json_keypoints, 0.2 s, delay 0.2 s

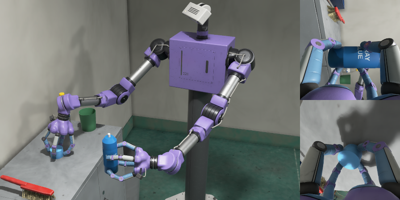R 749 -542 32, 31 -12 -94, -35 91 -24, 64, tips 0 -41 179, 44 0 179, 0 43 179, -42 0 178. L 811 -155 125, 34 -94 0, 64 23 73, 85, tips 0 54 178, 51 4 177, -5 -51 177, -50 -6 177. Camera 1932 601 1089, -81 -40 -44, -44 90 -2
{"right": {"points": [711.1, -527.0, 144.9, 763.7, -580.0, 41.9, 734.1, -503.6, 22.0], "thumb": [0.0, -41.0, 178.6], "index": [43.5, 0.2, 179.1], "middle": [0.1, 42.9, 178.7], "ring": [-42.1, 0.5, 178.2]}, "left": {"points": [770.3, -42.1, 125.0, 845.0, -142.7, 163.5, 777.2, -167.2, 86.7], "thumb": [0.0, 54.0, 177.8], "index": [50.7, 3.6, 177.3], "middle": [-4.9, -50.9, 177.4], "ring": [-50.0, -5.9, 177.2]}}

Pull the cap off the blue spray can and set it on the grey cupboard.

{"right": {"points": [710.9, -525.9, 142.8, 764.4, -581.2, 40.5, 733.2, -500.5, 19.4], "thumb": [0.0, -44.6, 178.6], "index": [47.0, 0.1, 178.9], "middle": [0.0, 46.1, 178.7], "ring": [-45.4, 0.1, 178.2]}, "left": {"points": [770.2, -42.1, 125.8, 839.9, -144.4, 158.9, 782.0, -165.5, 93.3], "thumb": [-2.0, 31.0, 169.8], "index": [20.4, -17.6, 164.3], "middle": [18.9, -20.9, 164.3], "ring": [-21.1, 19.1, 164.2]}}
